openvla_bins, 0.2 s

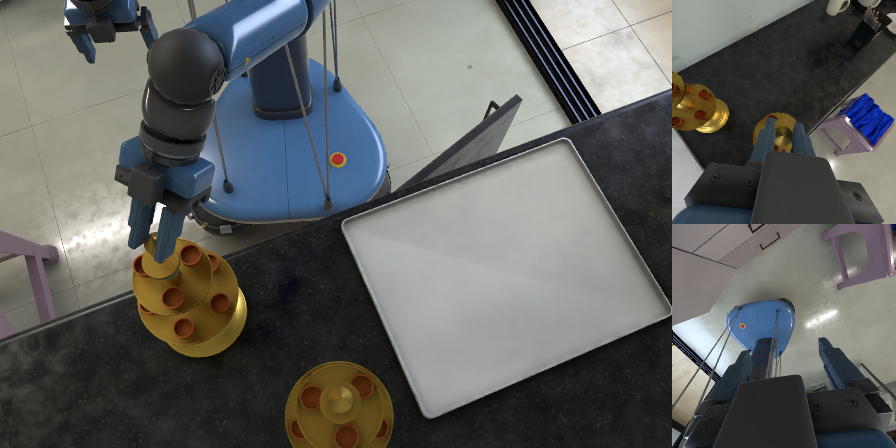R -346 -282 1043, 0 37 93, -100 7 -3, 94. L -219 22 765, -30 81 50, -89 -43 17, 26. Base. Camera 1062, 0 -37 -93

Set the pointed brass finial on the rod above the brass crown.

128 128 128 128 128 128 255 122 131 129 128 128 128 43 128 128 128
